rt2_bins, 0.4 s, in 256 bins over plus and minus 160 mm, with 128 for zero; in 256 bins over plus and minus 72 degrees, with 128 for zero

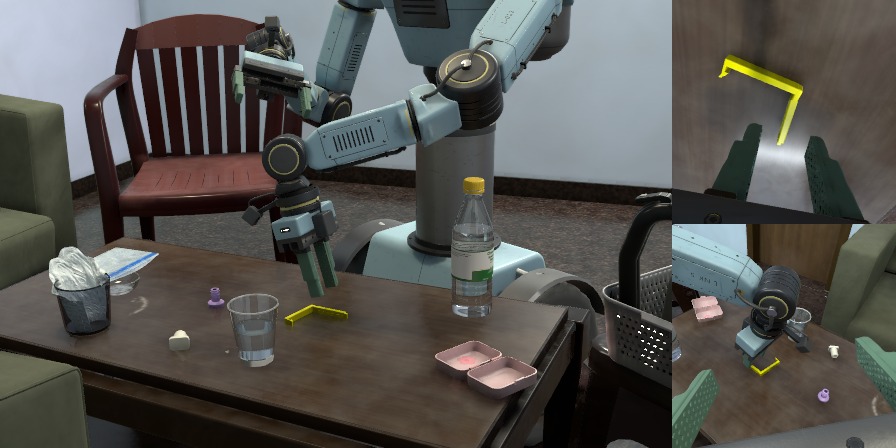R 416 -43 715, 52 76 -38, 85 -43 29, 110. L 494 178 462, -10 26 -96, -93 -37 -1, 36. Camera 1239 1137 949, -60 -74 -30, -77 64 -3

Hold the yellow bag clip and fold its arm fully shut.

0 128 128 128 128 128 128 0 126 130 104 128 129 128 186
